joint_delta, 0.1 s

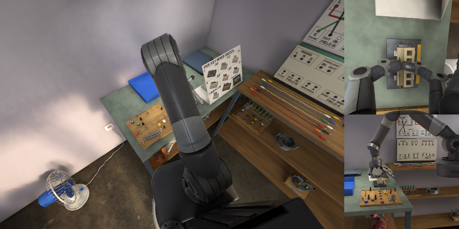R joints -13 47 -29 100 -7 38 141, 627 -189 61, 2 -34 -94, -94 -33 10, 0, tips 0 -12 157, 30 122 159, 0 9 159, -30 122 159. Torso joints 770. Camera 20 133 829, 54 -18 -82, -31 -95 0

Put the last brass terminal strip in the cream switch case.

R570492551467514560420501t500503498i500492506m500494497r500492506
